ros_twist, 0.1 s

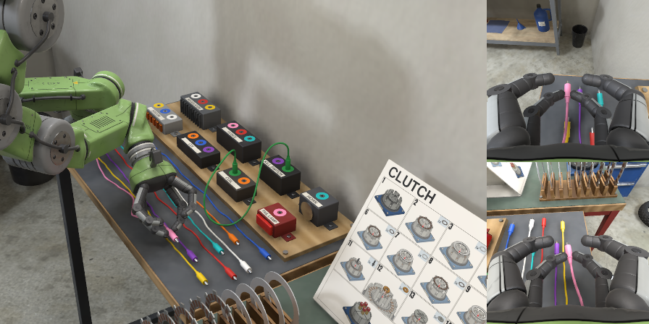R 309 -228 74, -3 -82 -57, -100 4 0, 36, tips 18 -26 131, 18 26 130, -18 13 146, -18 -8 143. L 318 339 74, -3 82 -57, 100 4 0, 36, tips 18 26 131, 18 -26 130, -18 -11 144, -18 11 143. Base. Camera -161 -1246 904, 45 72 -52, 85 -53 1

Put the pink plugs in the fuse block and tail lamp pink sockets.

right_twist: {linear: {x: 0.000, y: 0.000, z: 0.000}, angular: {x: 0.00, y: 0.00, z: 0.00}}
right_gripper: {position: 0.036}
right_thumb: {thumb_x: 0.000, thumb_y: 0.000, thumb_z: 0.000}
right_index: {index_x: 0.000, index_y: 0.000, index_z: 0.000}
right_middle: {middle_x: 0.000, middle_y: 0.000, middle_z: 0.000}
right_ring: {ring_x: 0.000, ring_y: 0.000, ring_z: 0.000}
left_twist: {linear: {x: 0.000, y: 0.000, z: 0.000}, angular: {x: 0.00, y: 0.00, z: 0.00}}
left_gripper: {position: 0.037}
left_thumb: {thumb_x: 0.000, thumb_y: 0.000, thumb_z: 0.000}
left_index: {index_x: 0.000, index_y: 0.000, index_z: 0.000}
left_middle: {middle_x: 0.000, middle_y: 0.000, middle_z: 0.000}
left_ring: {ring_x: 0.000, ring_y: 0.000, ring_z: 0.000}
cmd_vel: {linear: {x: 0.000, y: 0.000}, angular: {z: 0.00}}
